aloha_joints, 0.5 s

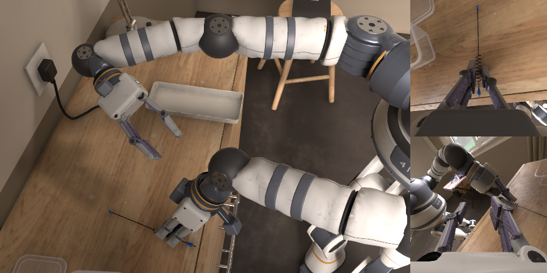R joints 115 44 66 27 0 -115 106, 473 -297 140, -16 95 -26, 87 1 -50, 50. L joints 122 -19 71 49 -85 -59 10, 536 -178 25, 41 -22 -89, -82 -51 -25, 11. Torso joints 390. Camera 662 134 756, -34 -51 -79, -83 56 -1
[2.128, -0.325, 1.236, 0.862, -1.486, -1.025, 0.167, 0.09, 1.999, 0.774, 1.158, 0.477, -0.008, -2.007, 1.849, 0.42, 0.390]

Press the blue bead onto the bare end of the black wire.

[2.158, -0.305, 1.242, 0.908, -1.480, -1.033, 0.190, 0.18, 2.000, 0.775, 1.158, 0.481, -0.008, -2.006, 1.850, 0.42, 0.390]
